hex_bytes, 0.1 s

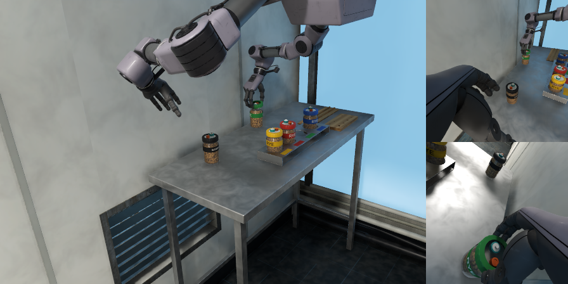R 176 561 1762, 10 99 6, -78 12 -62, 58, tips 14 11 124, 24 83 125, 5 84 125, -12 43 56, -28 40 51. L -142 366 1154, 49 87 10, 16 2 -99, 86, tips 15 4 124, 25 -97 126, 5 -97 126, -15 -98 122, -38 -95 107. Base. Camera 687, -3 39 92, 100 7 0

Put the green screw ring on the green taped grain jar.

7FF8008157958097FD8D4800800800800800800800800800800800800800800800800800800800800800191800800800800800800800800800800800800800800800800800800
